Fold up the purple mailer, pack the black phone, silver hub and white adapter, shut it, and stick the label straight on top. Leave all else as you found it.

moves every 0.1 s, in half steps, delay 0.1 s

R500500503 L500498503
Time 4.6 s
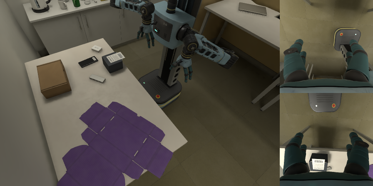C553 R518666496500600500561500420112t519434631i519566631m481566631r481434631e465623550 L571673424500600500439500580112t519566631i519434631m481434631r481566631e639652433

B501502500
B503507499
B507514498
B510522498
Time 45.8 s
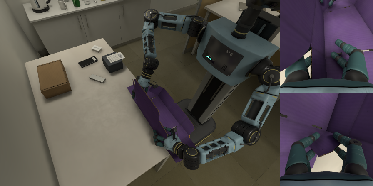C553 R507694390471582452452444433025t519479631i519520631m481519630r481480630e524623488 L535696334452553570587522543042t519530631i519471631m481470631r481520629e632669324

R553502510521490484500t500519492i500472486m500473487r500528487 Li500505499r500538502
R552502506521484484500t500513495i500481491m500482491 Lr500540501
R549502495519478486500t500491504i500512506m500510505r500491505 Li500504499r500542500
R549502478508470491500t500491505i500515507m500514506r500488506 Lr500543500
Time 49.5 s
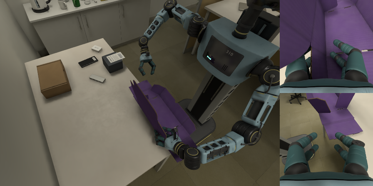C553 R523694443516556419402498480044t519470631i519530631m481530631r481470631e562625532 L536696334453554570588521543036t519525631i519472632m481475631r481518630e632669324

Lr500532503
Li500509498r500533503
R499500498500500500500 Lr500534503
Rt500499500i500501500m500501500r500499500 Lt500499500i500507498m500502500r500529504
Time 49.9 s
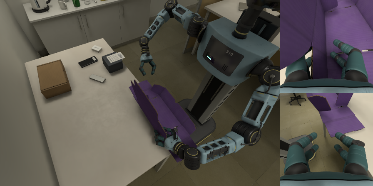C553 R523695444516556419402500481044t519470631i519530631m481530631r481470631e563626532 L536696334453554570588522543034t519525631i519474631m481475631r481519630e632669324

R490520497497494500500 Lt500497499m500505499r500505502
R479552496493486498500 L503526508t500494498i500511497m500510497r500494499
R475562494493484498500i500501500 Lt500491497i500517495m500514495r500488496
R479548496 Lt500501501i500504500m500498501r500508503
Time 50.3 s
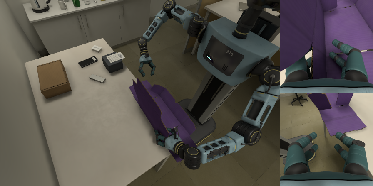C553 R522699443520554418403500477045t519469631i519530631m481531631r481469631e560626531 L536697334453554570588521543029t519521630i519475631m481482630r481515628e632670324

Re470498483 Lr500512504
L497520500m500492503r500514505
Re494496499 Lm500496501r500515506
Re497496500 Li500504499r500517505
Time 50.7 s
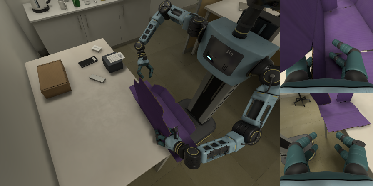C553 R520703443523553418404500473046t519469631i519531631m481531631r481469631e553626527 L536697335453553570588521543032t519522631i519475632m481478631r481515628e633670324

Re497498500 Li500505499r500518506
Re497498500 Li500506499r500520506
Rt500499500i500501500m500501500r500499500e497498500 Lr500521506
R500518493497498500500 L500522503500500503500i500507499r500523506
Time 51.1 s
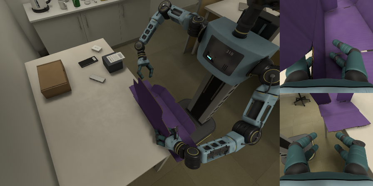C553 R520703443522553418404500473046t519469631i519531631m481531631r481469631e552626526 L536697334453553570588521543032t519523631i519475632m481477631r481516628e633669324

R500542487493496498500e466518475 L500522503i500507498r500524506
R506560478490494497500t500498500i500502500m500502500r500498500e472548473 L500522503499500506500r500526506e504514505
R519556458490496497500e482560479 L500522503498500507500i500508498r500527506e511514504
R531536441490498497500t500496500i500504500m500504500r500496500 L501522504496500508500r500528506e514512505
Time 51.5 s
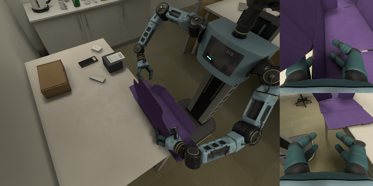C553 R520709441525550417404500471048t519467631i519532631m481532631r481468631e548628524 L536697334452553570587523543031t519523631i519475632m481477631r481516629e633670324

R535504443 L502524506496500508500i500508498r500529505
R529466455496504498500t500495500i500505500m500505500r500495500 L502524506496500508500r500530505
R519434473501506502500i500504500m500504500r500496500 Li500508497r500531504
R516424475502508503500t500495500i500507500m500506500r500494500 Li500508497r500532504
